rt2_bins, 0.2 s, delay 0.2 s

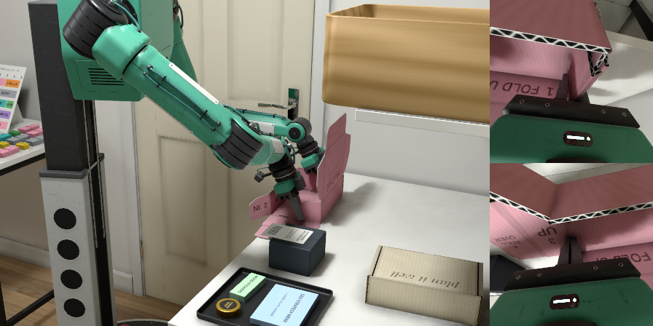R 526 75 18, 39 -11 -91, 28 96 0, 2. L 608 289 28, 50 -14 -86, 31 95 2, 13. Base. Camera 546 -1505 749, -11 93 -34, 99 12 1

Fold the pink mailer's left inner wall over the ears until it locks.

0 128 128 128 128 128 128 253 128 128 128 128 128 128 243 128 128 128
